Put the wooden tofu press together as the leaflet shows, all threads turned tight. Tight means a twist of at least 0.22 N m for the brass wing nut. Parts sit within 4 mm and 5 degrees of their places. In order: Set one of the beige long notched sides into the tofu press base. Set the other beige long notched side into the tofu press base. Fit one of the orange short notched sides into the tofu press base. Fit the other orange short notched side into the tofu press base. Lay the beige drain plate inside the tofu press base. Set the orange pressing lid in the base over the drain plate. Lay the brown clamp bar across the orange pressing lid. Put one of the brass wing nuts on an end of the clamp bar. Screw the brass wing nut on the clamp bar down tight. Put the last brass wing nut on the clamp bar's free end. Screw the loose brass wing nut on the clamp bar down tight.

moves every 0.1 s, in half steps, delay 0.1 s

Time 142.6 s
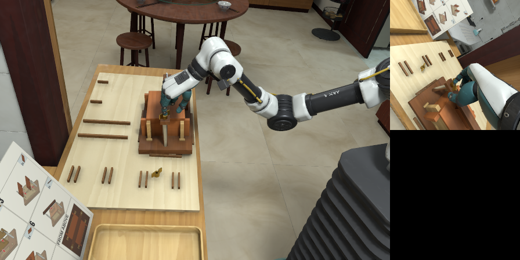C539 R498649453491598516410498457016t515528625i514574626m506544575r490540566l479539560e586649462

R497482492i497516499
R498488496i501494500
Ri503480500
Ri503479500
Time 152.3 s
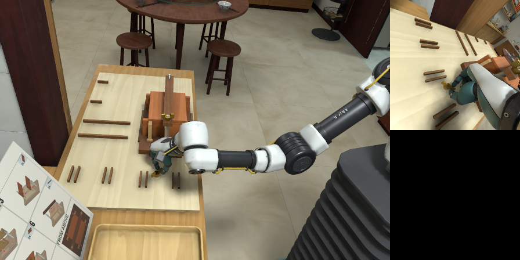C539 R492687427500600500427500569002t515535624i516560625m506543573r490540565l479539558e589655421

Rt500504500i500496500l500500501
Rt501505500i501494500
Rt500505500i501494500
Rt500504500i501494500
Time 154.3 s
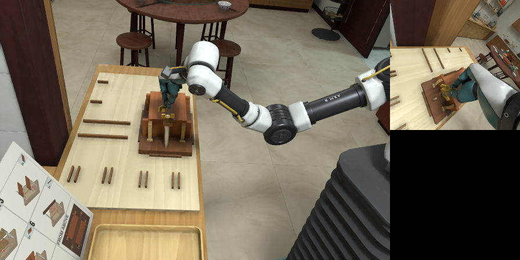C539 R494644462493600498438497578000t515537625i517551625m506544564r491541558l479540552e578644445

R509500618499514507500
R508500620499514507500t503514495i501494497m500501499r500501499l500501499
R509498618499514507500
R509498618499514507500
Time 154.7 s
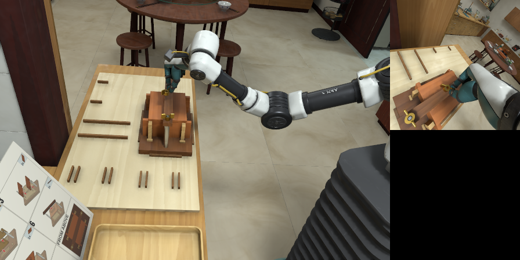C539 R495645485489599498445495584000t515537624i517551625m506545563r490542557l478541551e582642463

R509498618499514507500
R509500618499514507500
R509500613499514507500
R507508587500510506500
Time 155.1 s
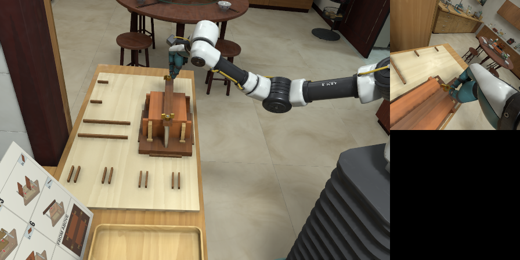C539 R496646509484599498454494588000t515537624i517551625m506545562r490542556l478542551e586637478

R506514558500508503500
R505512525
hold
hold
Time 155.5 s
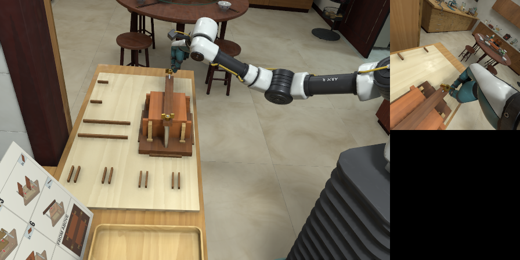C539 R496648520483598499458494591000t515537624i517551625m506545562r490542556l478542551e588636481

hold
hold
R504498501492498506500
R506500502485496508500
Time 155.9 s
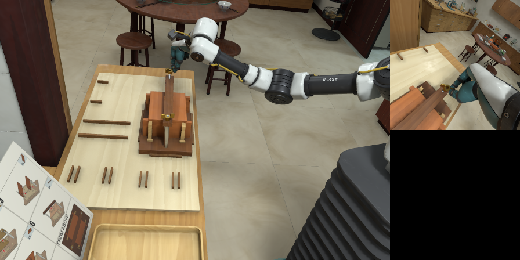C539 R496648519482598499458494591000t515537624i517551625m506545562r490542556l478542551e588636481

R507502504486498507500
R504504501
hold
R501500496
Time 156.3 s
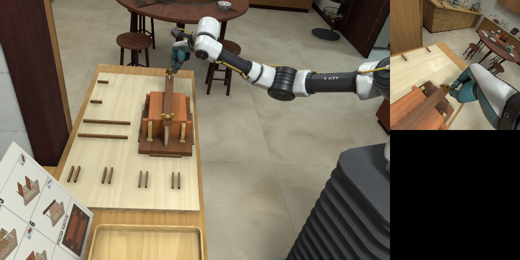C539 R496650520479597491457499590000t515537624i517551625m506545562r490542556l478542551e591636486

R501498496
R501498496
R500496497503500497500
R498496496505500494500
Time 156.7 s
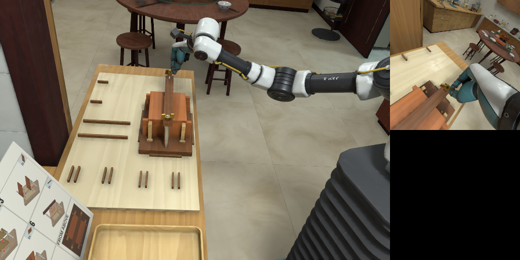C539 R496650520479597491457499590000t515537624i517551625m506545562r490542556l478542551e590636485

R498498496506500490500t503515495i501495497r500501499
R500498494508500488500
R500498494508500488500
R500500494506500490500
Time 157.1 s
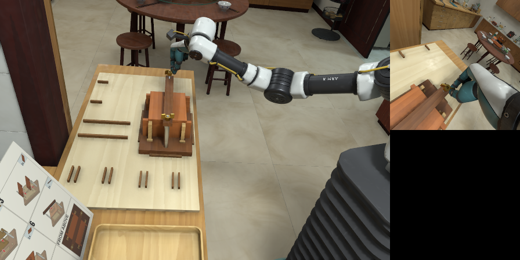C539 R496650519486599496457498590000t515537624i517551625m506545562r490543556l478542551e585635479

hold
hold
hold
hold
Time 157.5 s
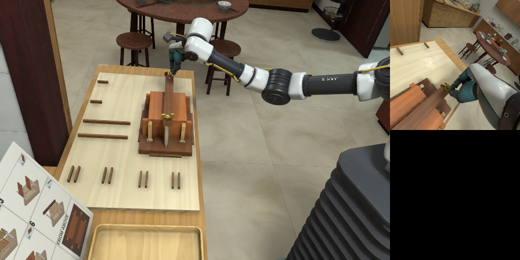C539 R495651519489599497457498590000t515537624i517551625m506545562r490543556l478542551e584634478

hold
R504498498499500502500
R503502500
R504504501497500503500
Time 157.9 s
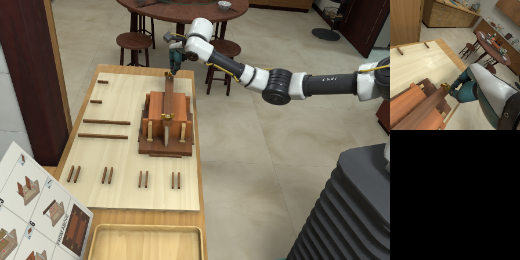C539 R495651519489599497457498590000t515537624i517551625m506545562r490543556l478542551e584635478

R503504500497500503500t503511497i501496499
R504500498497500503500t501504499i500499500
Rt500499500i500501500
Rt500496500i499502501
